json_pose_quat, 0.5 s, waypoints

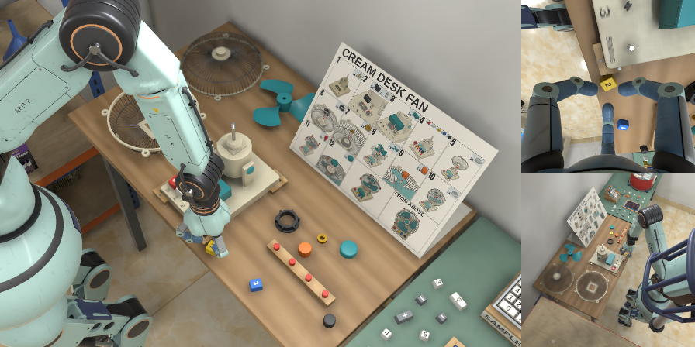R 264 -262 40, 1 -1 -100, 75 -66 1, 32, tips 0 -24 132, 21 12 132, -20 11 132. Base. Camera -75 -794 1168, 39 43 -81, 74 -67 0
{"arm": {"position": [0.264, -0.262, 0.040], "rotation": [0.006, 0.912, 0.411, 0.002], "gripper": 0.032, "thumb": [0.000, -0.024, 0.132], "index": [0.021, 0.012, 0.132], "middle": [-0.020, 0.011, 0.132]}, "base": [0.000, 0.000, 0.000]}

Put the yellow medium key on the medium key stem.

{"arm": {"position": [0.264, -0.262, 0.013], "rotation": [0.001, 0.910, 0.415, 0.000], "middle": [-0.020, 0.012, 0.132]}}
